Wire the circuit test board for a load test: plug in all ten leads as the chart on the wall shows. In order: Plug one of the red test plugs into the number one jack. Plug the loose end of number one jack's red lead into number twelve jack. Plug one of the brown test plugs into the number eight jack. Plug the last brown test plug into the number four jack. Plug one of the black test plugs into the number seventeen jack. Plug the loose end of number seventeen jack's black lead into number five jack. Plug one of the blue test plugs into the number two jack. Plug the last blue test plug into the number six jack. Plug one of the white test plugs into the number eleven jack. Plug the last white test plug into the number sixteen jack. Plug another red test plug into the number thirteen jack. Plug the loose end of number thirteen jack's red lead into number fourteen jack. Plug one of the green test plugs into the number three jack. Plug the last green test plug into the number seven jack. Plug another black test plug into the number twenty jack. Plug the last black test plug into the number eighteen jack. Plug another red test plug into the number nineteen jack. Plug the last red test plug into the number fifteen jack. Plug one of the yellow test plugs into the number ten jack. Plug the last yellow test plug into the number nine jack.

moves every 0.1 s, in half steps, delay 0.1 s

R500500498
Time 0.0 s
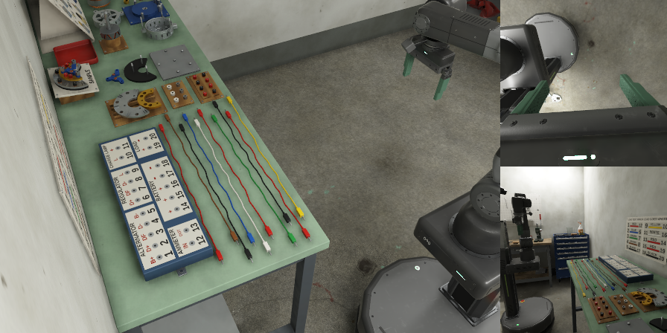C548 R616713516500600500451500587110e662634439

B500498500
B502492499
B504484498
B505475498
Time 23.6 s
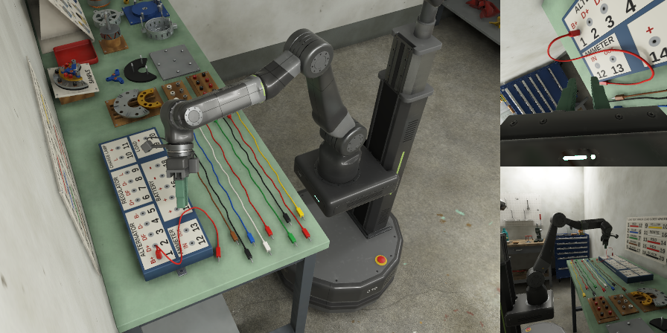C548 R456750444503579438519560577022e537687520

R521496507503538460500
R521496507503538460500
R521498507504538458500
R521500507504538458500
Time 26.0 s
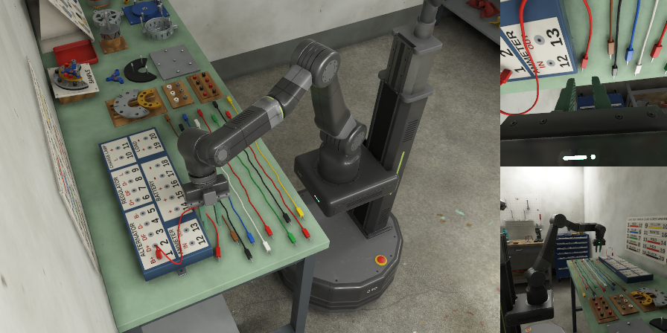C548 R474764435509596474593501536025e541691507

R515510463541492516500
R514508465532494512500
R511506470523496508500
R507504485511498505500
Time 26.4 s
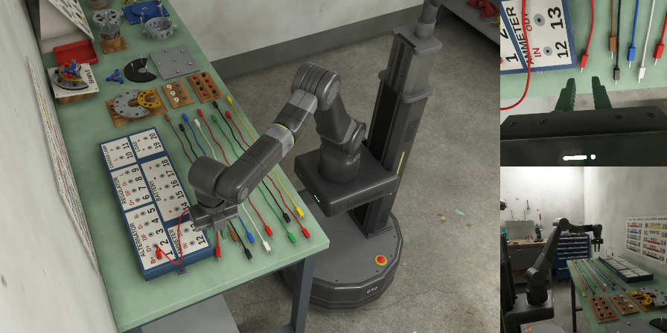C548 R477766427501600499591500541025e540697494

R503502497
R501516503
R501534503
R501544503
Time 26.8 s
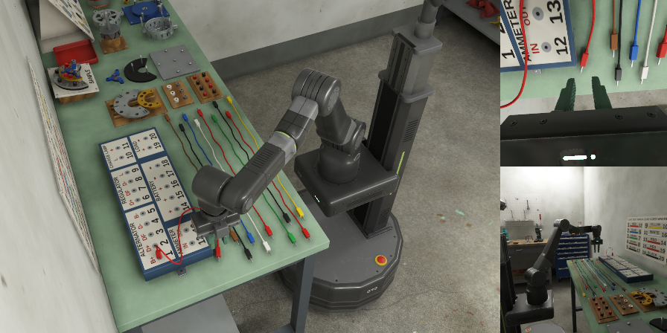C548 R477770426500600500591500541025e540698493

R501544503
R501546503
R501546503
R501540503
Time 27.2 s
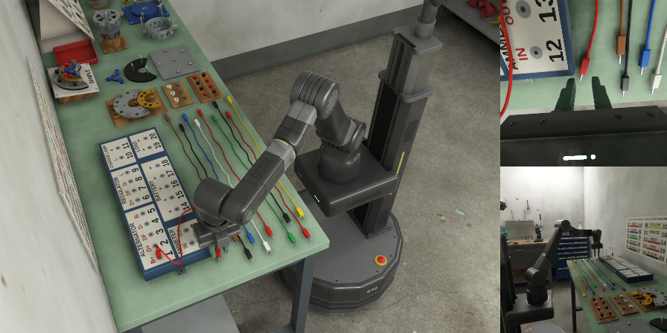C548 R477781426500600500591500541025e539699491

R501532503
R501520503
R499508502500500500475
R501502503
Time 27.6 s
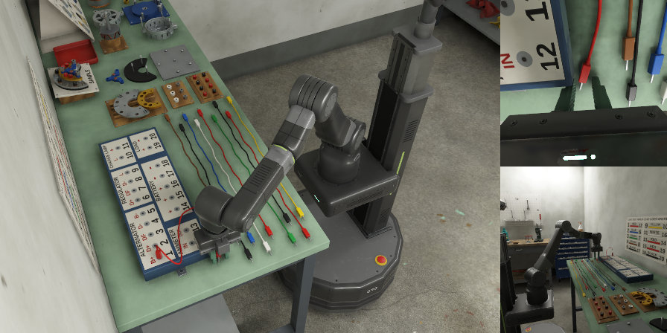C548 R477786426500600500591500541025e539700490

hold
hold
hold
hold
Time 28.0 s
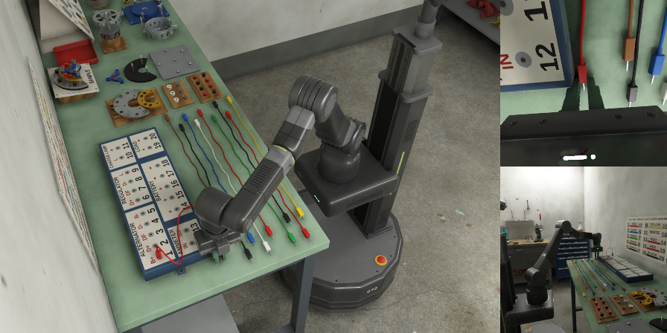C548 R477786427500600500591500541011e539700490

R503498503
R516498509
R528496515500500500510
R524496511500500500507
hold
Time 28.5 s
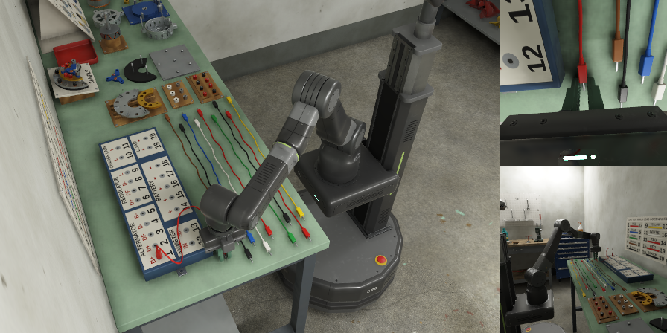C548 R481786428500600500591500541017e541698492

hold
R500498504496500498500
R498496508482500492500
R498496510465500484500
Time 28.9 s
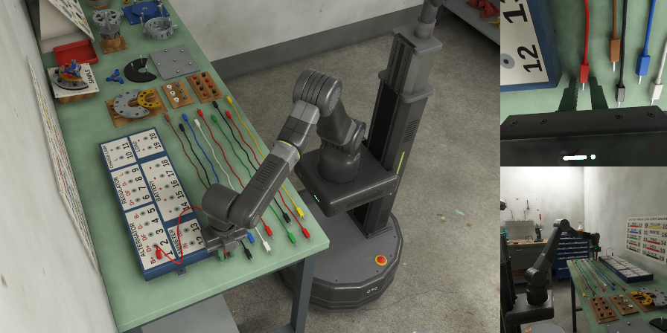C548 R481786429503600495591500541018e541697495

R495494511457500483500
R498494510456500482500
R498494510456500480500
R498494510456500480500
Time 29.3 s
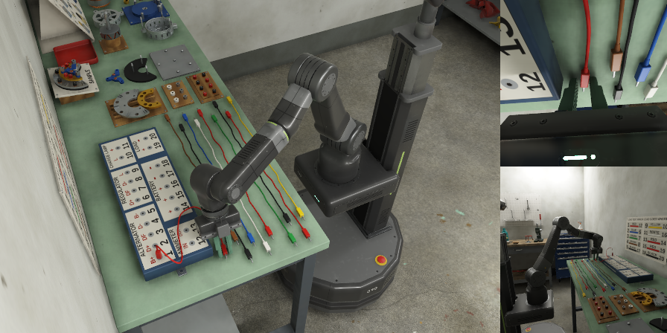C548 R480785430517591463591500541018e538693505

R497494512458500481500
R497494512462500483500
R497496507476500489500
R500498504491500496482
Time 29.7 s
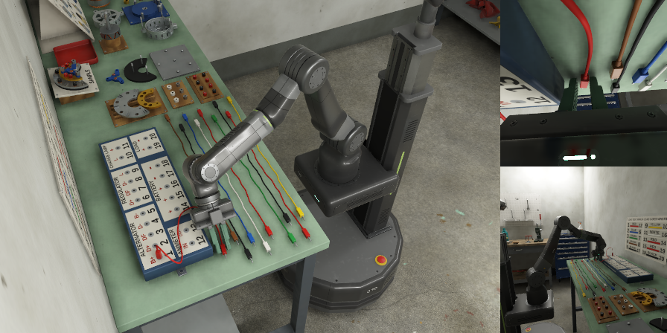C548 R479785432526576441591500540018e533693510

hold
R502498501
hold
hold
hold
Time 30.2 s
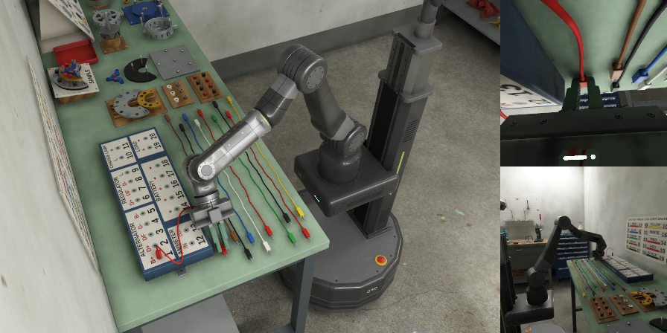C548 R479785432527575440591500541011e533693510

R502462501
R500422500500496504500
R497402501496478523500
R495400498492460541500
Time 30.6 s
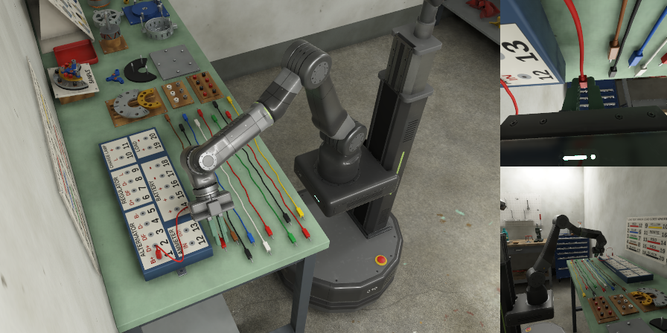C548 R479771432525577441588507547011e537690513

R494406495492450551500
R493416492492446556500
R494422484491446558500
R497422477489446557500
